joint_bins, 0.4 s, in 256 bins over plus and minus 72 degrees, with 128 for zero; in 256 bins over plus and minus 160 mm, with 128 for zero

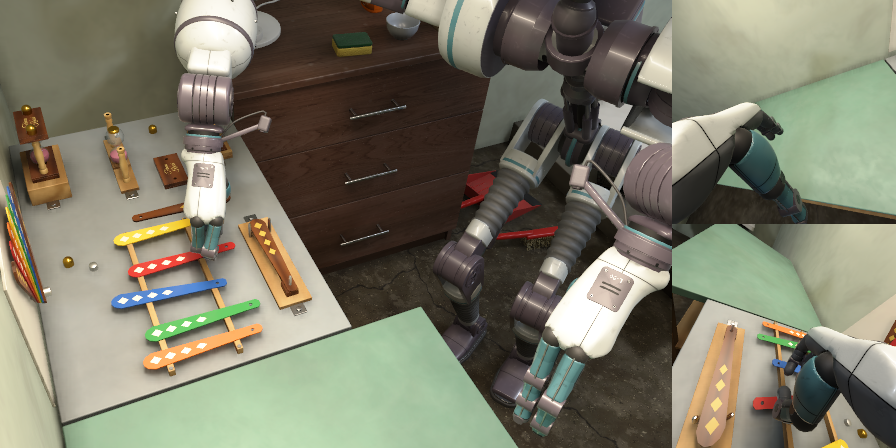R joints -25 113 51 109 93 -39 4, 743 -333 52, 1 -3 -100, 82 57 -1, 10, tips 24 36 133, 26 80 135, 9 54 93. L joints 110 52 -47 109 62 -97 43, 772 273 251, 0 0 -100, -100 0 0, 119, tips 22 14 152, 30 -130 154, 6 -130 154. Torso joints 288. Base. Camera 1324 327 920, -60 -41 -68, -60 80 5

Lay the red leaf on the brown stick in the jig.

108 130 148 106 169 112 57 22 128 128 128 128 128 128 128 128 128 127 128 128 128 128 129 128 255 128 128 128 128 128 128 128 128 128 131 128 128 128
